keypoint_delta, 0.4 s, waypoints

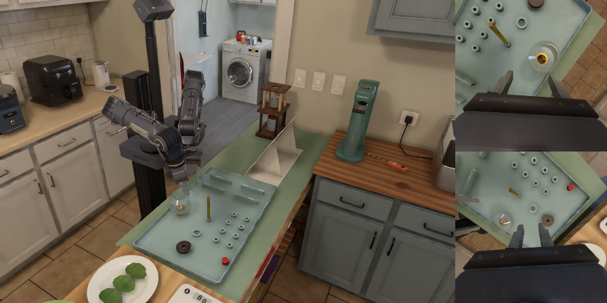R -144 721 926, 20 98 5, 27 0 -96, 31. L -157 808 1105, 1 93 -37, -100 0 -2, 75. Base. Camera 1817, 1 51 86, 100 -2 0

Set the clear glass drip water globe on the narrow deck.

R501500501499500499499499499 L501500501500500500500500500 B501441499
